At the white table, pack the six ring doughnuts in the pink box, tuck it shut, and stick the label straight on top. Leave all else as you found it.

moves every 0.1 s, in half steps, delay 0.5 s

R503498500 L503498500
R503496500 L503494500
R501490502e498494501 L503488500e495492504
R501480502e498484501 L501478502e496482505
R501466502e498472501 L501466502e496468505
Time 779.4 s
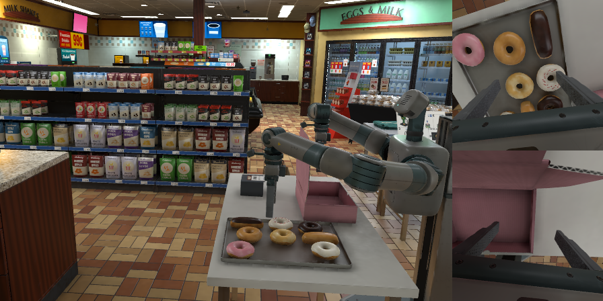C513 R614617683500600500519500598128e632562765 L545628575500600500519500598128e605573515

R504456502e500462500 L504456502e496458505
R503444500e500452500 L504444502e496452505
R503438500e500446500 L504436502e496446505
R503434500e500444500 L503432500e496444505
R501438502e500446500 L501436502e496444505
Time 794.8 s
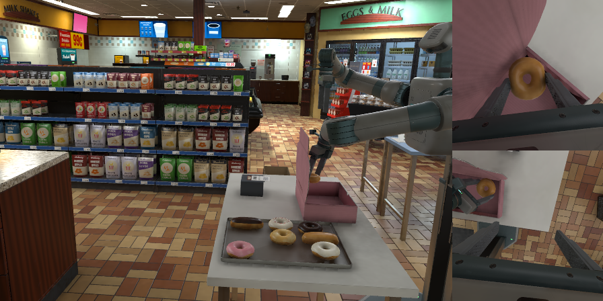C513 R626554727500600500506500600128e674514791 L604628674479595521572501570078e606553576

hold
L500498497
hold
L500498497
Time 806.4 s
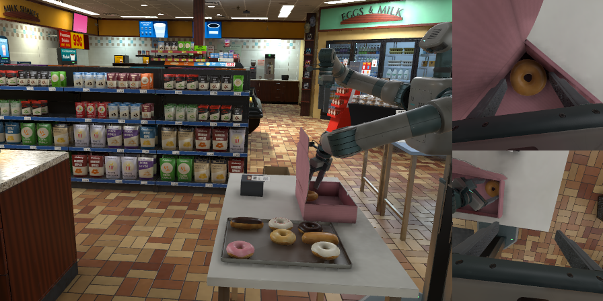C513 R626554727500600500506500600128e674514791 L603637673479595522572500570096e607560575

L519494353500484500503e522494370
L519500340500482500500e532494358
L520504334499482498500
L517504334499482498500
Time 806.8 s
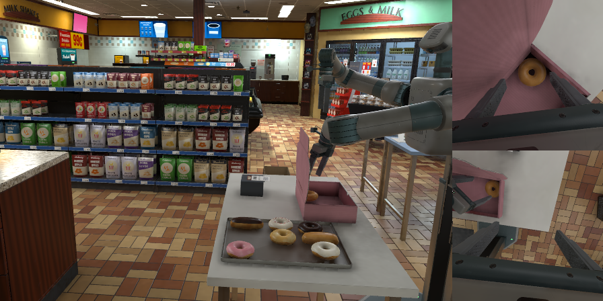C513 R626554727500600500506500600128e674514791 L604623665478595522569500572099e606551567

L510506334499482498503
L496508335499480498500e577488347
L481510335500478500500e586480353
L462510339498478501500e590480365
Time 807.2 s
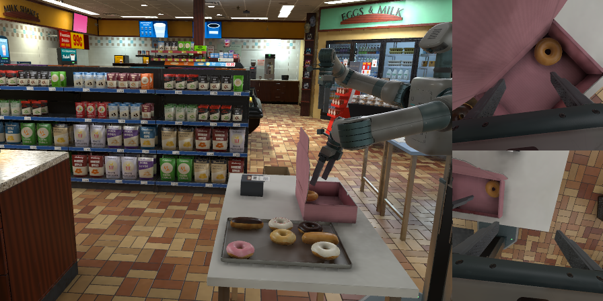C513 R626554727500600500506500600128e674514791 L607623640475595520562500578102e610550543

L446512344498478501500e590482382
L426514354497478500500e581482401
L411514364500478500503e569482425
L393514377500480500500
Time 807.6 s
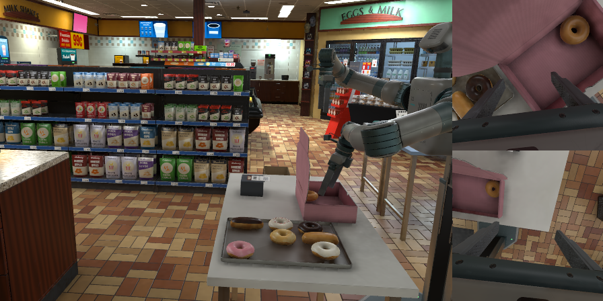C513 R626554727500600500506500600128e674514791 L606624613474595517553499585105e622548518

L381516388500480500500
L371516398498480501500
L366516407498480501500
L364516411498480501500e482498516
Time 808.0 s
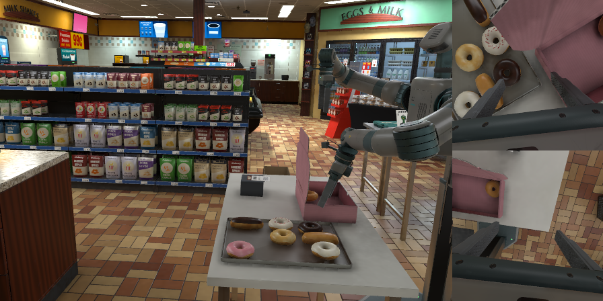C513 R626553726500600500506500600128e674514791 L595627589472595513543500591108e636545500

L360516414500482503500
L360516414500482503500
L362516415500482503500
L362516415498480501500
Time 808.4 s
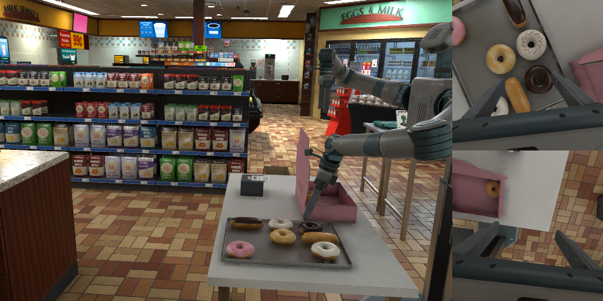C513 R626553726500600500506500600128e674514791 L574630572471595510532500595108e639544496

L363516417498480501500e445518567
L365516420498482501500e437520580
L372516423500484503500e434524590
L390512434500486503500
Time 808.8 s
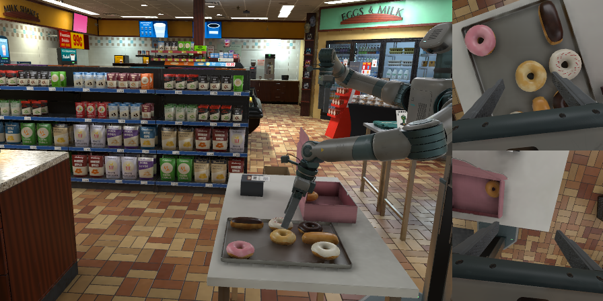C513 R626553726500600500506500600128e674514791 L551633558470595507522499597108e635545501

L412510448500488503500
L446504470
L475502486
L493500498498498501500
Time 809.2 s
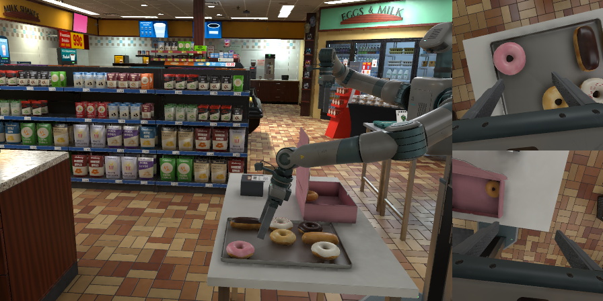C513 R626554726500600500506500600128e674514791 L529636544470595504512499599108e626548512

hold
hold
hold
L502526503498500501500
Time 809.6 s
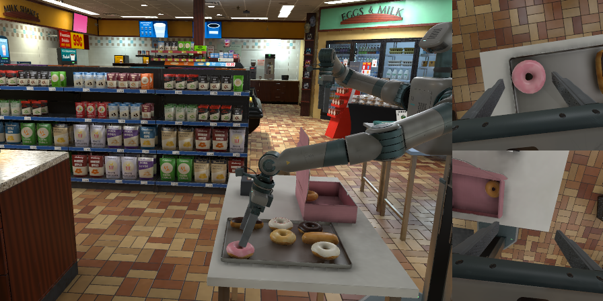C513 R626554727500600500506500600128e674514791 L517637537470595503507499600108e620551522

L504554505498500501497
L506576505
L505576504
L504554502
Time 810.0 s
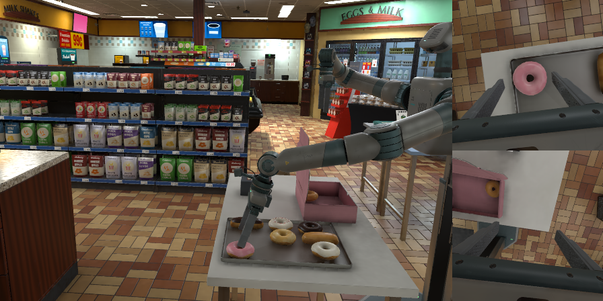C513 R626553726500600500506500600128e674514791 L517637537469595503507499600108e619551523

hold
L503506500
hold
hold
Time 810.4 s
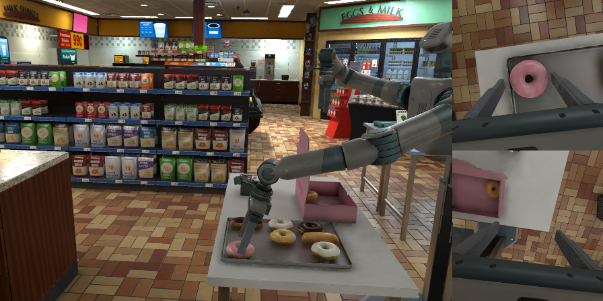C513 R626554727500600500506500600128e674514791 L517648538469595502507500600105e619557527

L502498499500500500475
hold
L502498503
L504498502500500500497
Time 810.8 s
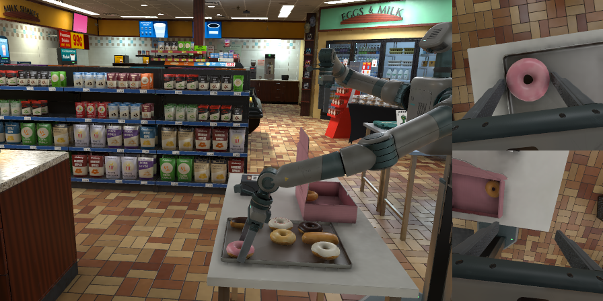C513 R626554726500600500506500600128e674514791 L517651538469595502507500600105e619560528

hold
hold
hold
hold
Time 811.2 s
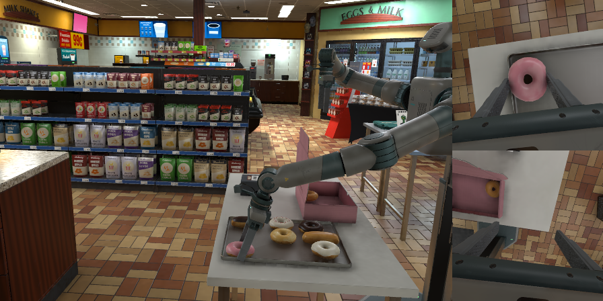C513 R626553726500600500506500600128e674514791 L517651538469595502507500600081e618560528

L503498500500500500500
hold
hold
hold
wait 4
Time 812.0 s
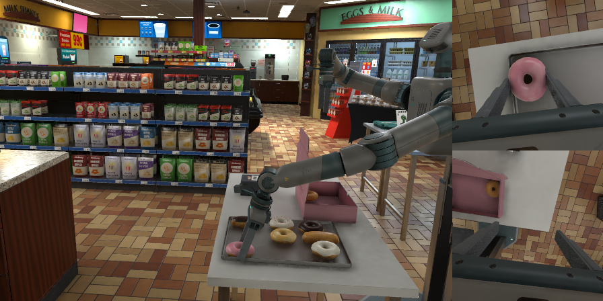C513 R626553726500600500506500600128e674514791 L517651538469595501507501600079e618560529

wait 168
L503496500
L503488500
L503478500
L503466500
L504456499
L504446499
L504442499
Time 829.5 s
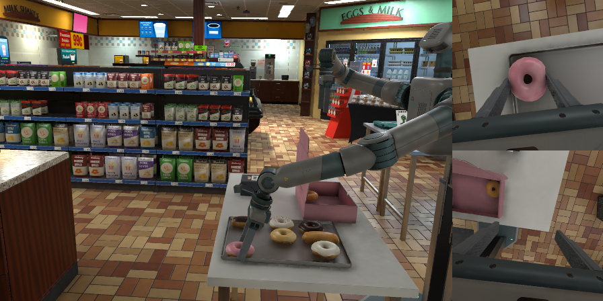C513 R626554726500600500506500600128e674514791 L517651538469595502507501600079e618560529

L503456498500500500503
hold
hold
hold
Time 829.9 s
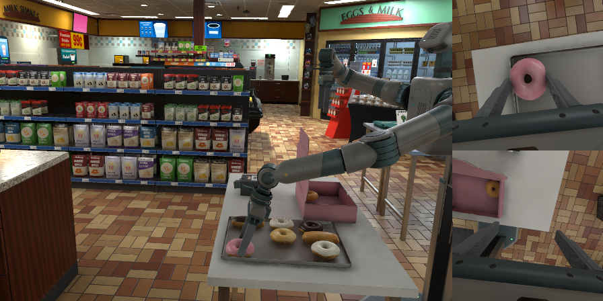C513 R626553727500600500506500600128e674514791 L517645538469595502507500600078e619556526

hold
hold
hold
hold
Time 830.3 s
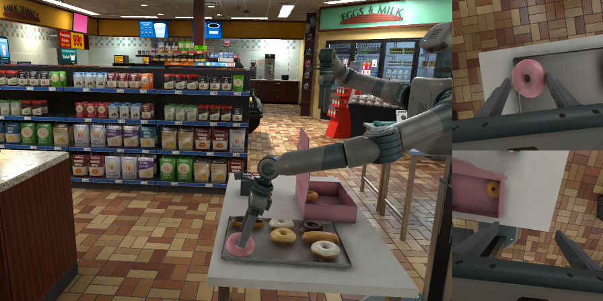C513 R626554726500600500506500600128e674514791 L517640538469595502507500600081e619554523

hold
L506498501
hold
hold
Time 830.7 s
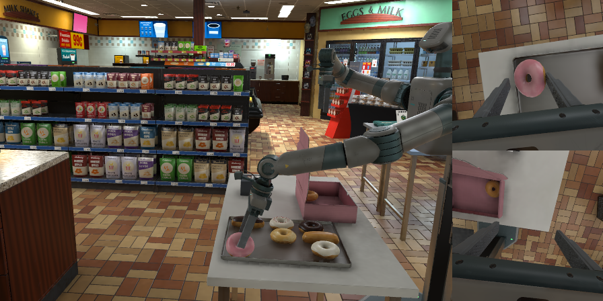C513 R626554726500600500506500600128e674514791 L517640538469595502507500600081e619554523

L503496500
hold
hold
L503506500
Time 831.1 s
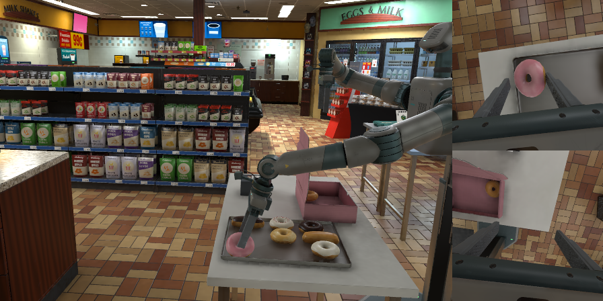C513 R626554726500600500506500600128e674514791 L517640538469595502507500600081e620554523

L503518500500500500510
L504528499
L503530500500500500517
L503528500
L503524500500500500511
L504518502
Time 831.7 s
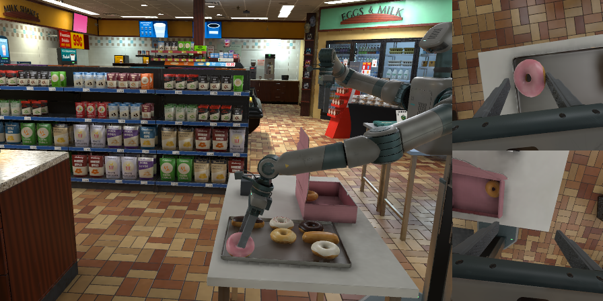C513 R626554727500600500506500600128e674514791 L517641538469595502507500600081e619554524

L504512505
L503506515
L504502526
L506500535
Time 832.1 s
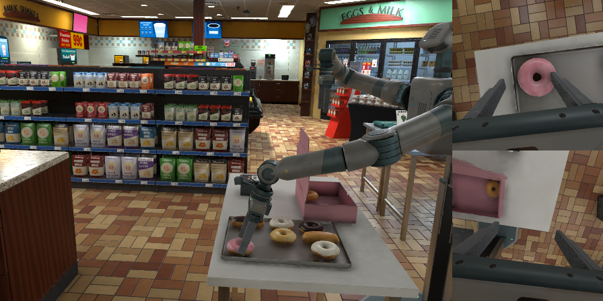C513 R626554726500600500506500600128e674514791 L517646538469595502507500600114e619557526

L508500541e494494512
L509498543
L508498541
L509496540
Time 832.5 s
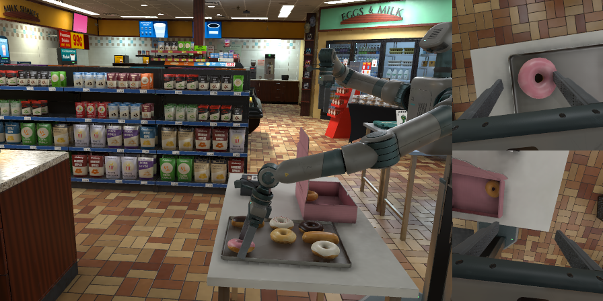C513 R626553727500600500506500600128e674514791 L517648540469595502507500600115e619558527

L509498533
L508498524
hold
hold
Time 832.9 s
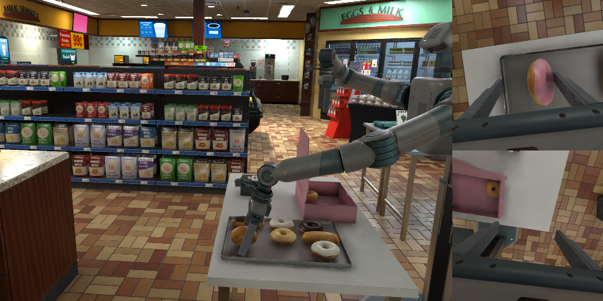C513 R626554726500600500506500600128e674514791 L518648546469595502507500600115e618557527

hold
hold
hold
hold
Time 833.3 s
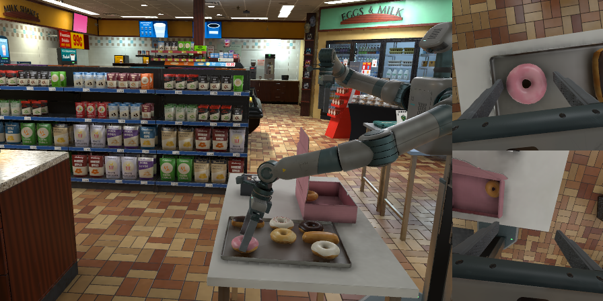C513 R626554727500600500506500600128e674514791 L519648551469595502507500600115e618557528

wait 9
L509498491
L513500483501498502500
L515506479
L513512481501498502494
L509516489
L505514494500500500500
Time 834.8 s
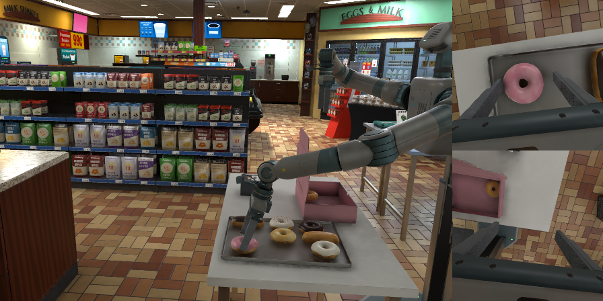C513 R626554727500600500506500600128e674514791 L519648552469595502507500600115e618557528

hold
L503502500
hold
L503498500500500500472
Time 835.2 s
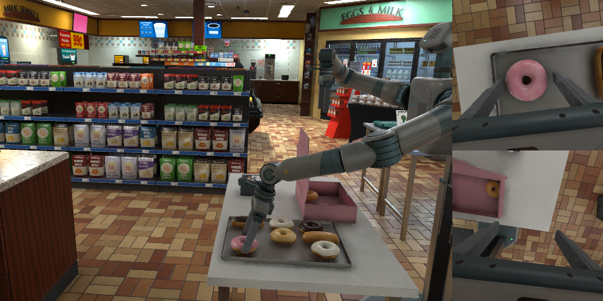C513 R626553726500600500506500600128e674514791 L521650549469595502506500600109e620558525

hold
hold
L502498499500500500497
hold
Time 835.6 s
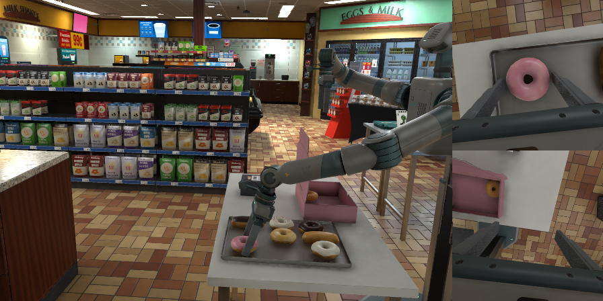C513 R626554727500600500506500600128e674514791 L521651548469595502506500600109e620559525

hold
hold
hold
hold
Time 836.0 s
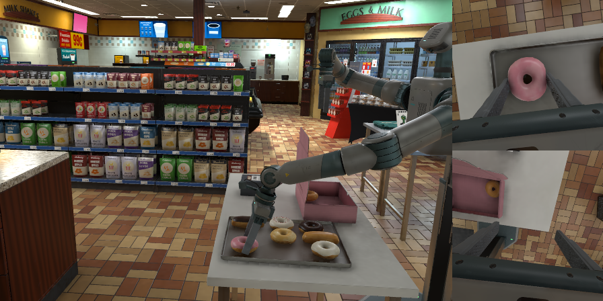C513 R626554726500600500506500600128e674514791 L521651548469595502506500600078e620559525

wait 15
L503492500
L503468500
L504438499
L510408503e506450471
L519394506500502500503e510440463
L539402516500506500500e516442454
L563424526500508500497
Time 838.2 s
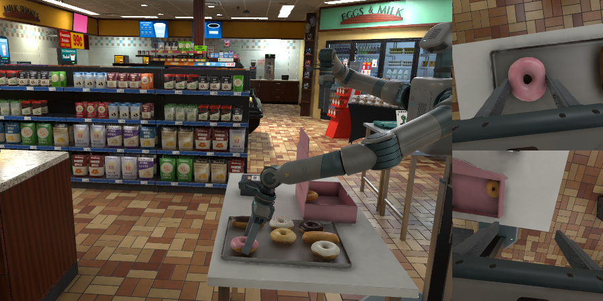C513 R626554727500600500506500600128e674514791 L521651548469595502506500600078e620558525

L595452539500512500500
L621472550502516499500
L641484558502518499500
L650490564502520499500e552490439
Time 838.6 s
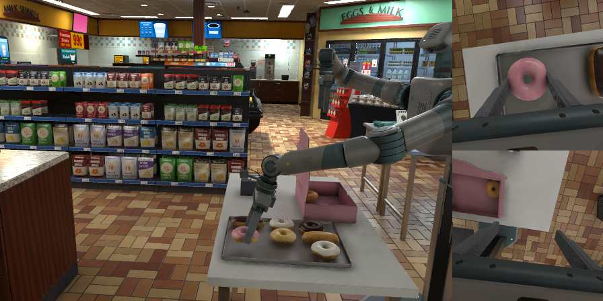C513 R626553726500600500506500600128e674514791 L522637549469595502507500600082e622549518

L654492566502520499500e550490446
L656494567500522497500e543492457
L654494568500522497500e539496462
L653494571500522497500e530504473
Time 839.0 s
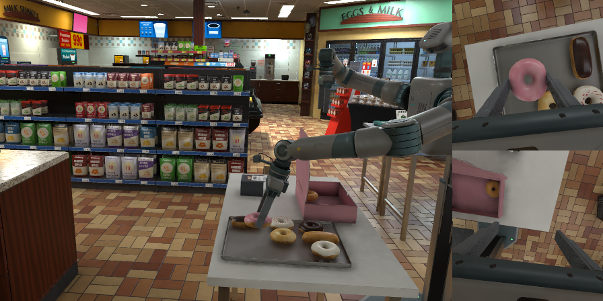C513 R626554726500600500506500600128e674514791 L537629555469595504513500599079e630545506

L649494579502522499500e520506483
L642494589502522499500e501510502
L631494605502522499500e478514524
L617496620500524497500e456522545
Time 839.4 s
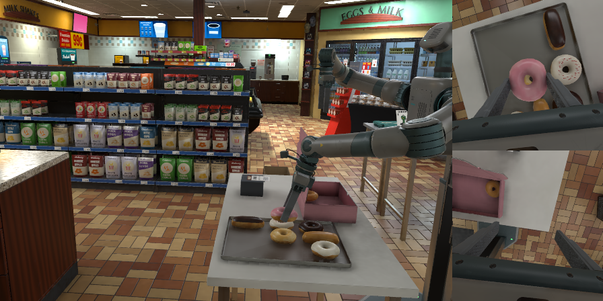C513 R626553726500600500506500600128e674514791 L562628565469595507525501597079e638543497

L598498634500524497500e433524571
L577500647500526497500e416526596
L554500656500524500500e406526616
L535500660500524500500e406528633
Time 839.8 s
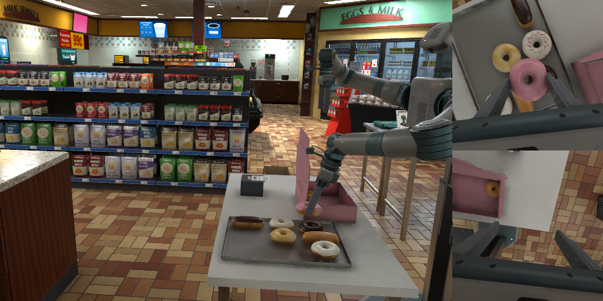C513 R626553726500600500506500600128e674514791 L586627578470595511536501593079e640544496

L516500661500522500500e411522642
L500500663502522499500e421520647
L493502664502520499500e431516650
L490502656502520499500e443510646
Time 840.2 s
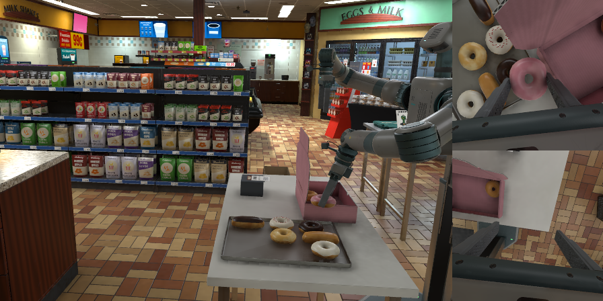C513 R626553726500600500506500600128e674514791 L601627600473595515548500588079e628549509

L489502631501516502500
L491500600501512502500
L495498561501508502500
hold
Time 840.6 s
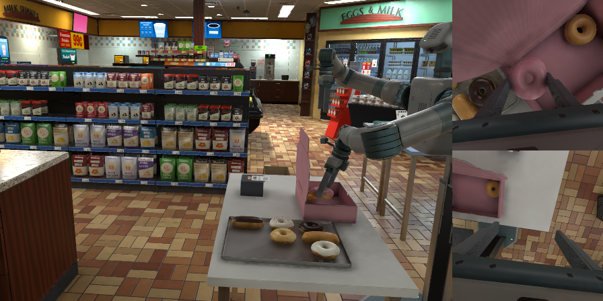C513 R626554727500600500506500600128e674514791 L604627626475595518559500581079e614552533

hold
hold
hold
hold
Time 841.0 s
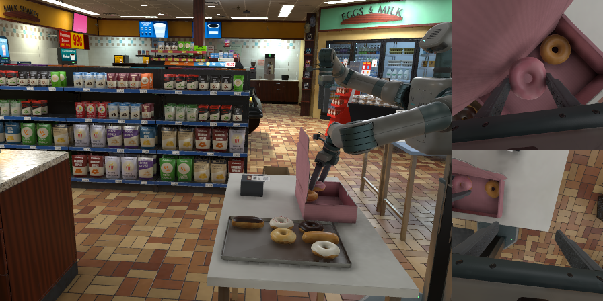C513 R626554727500600500506500600128e674514791 L602628648477595520566500575079e608553551

hold
hold
hold
hold
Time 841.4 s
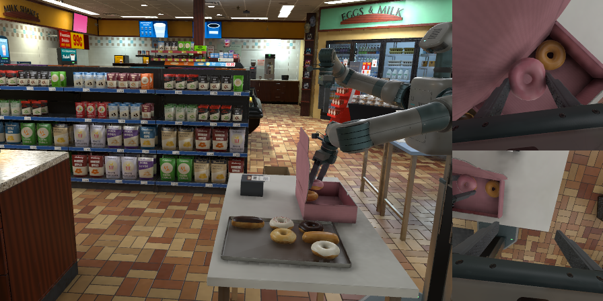C513 R626554727500600500506500600128e674514791 L602628650477595520567500574079e608553552

hold
hold
hold
hold
hold
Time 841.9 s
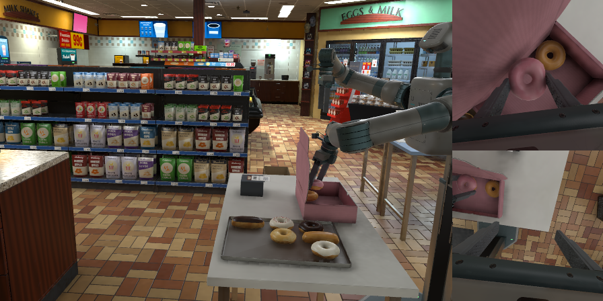C513 R626554727500600500506500600128e674514791 L602628650477595520567500574079e608553552

hold
hold
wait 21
L502530496
L502562496
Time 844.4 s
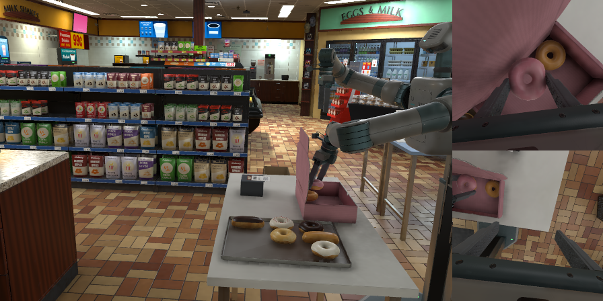C513 R626554727500600500506500600128e674514791 L602628650477595520567500574079e608553552

L502594496
L500604497e518566504
L502594496e516556505
L503574498e512542503
L503544498
L503520498501500502517
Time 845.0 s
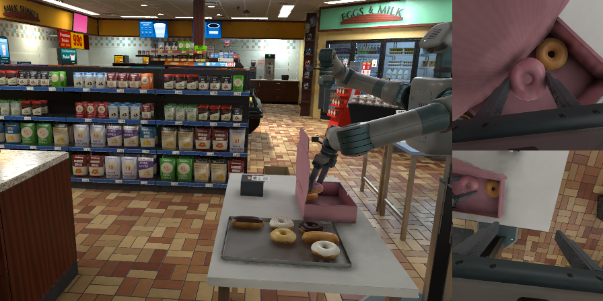C513 R626554727500600500506500600128e674514791 L601636650477595520567500574079e610559552

hold
L500500497
hold
hold
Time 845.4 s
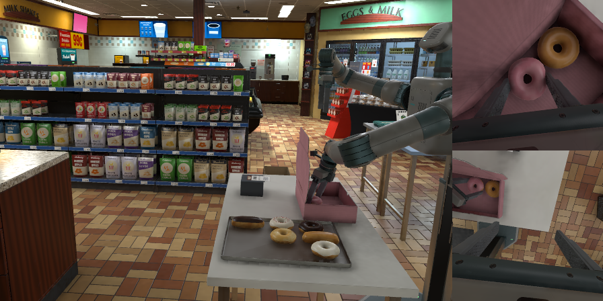C513 R626554727500600500506500600128e674514791 L602650649477595520567500574079e612566553

hold
L502466499
L502432499
L502390499
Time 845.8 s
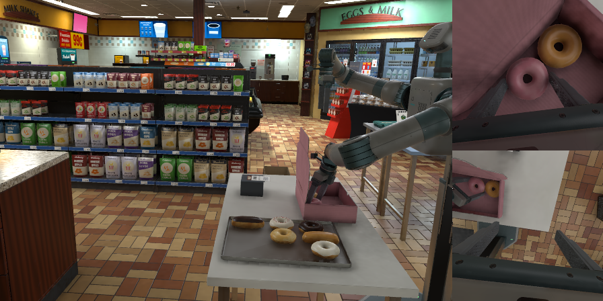C513 R626554727500600500506500600128e674514791 L601651649476595521567500574096e612567553

L502370493e480420490
L505376476e485418476
L507398455499500498504
L511436420
L511464390502498499503
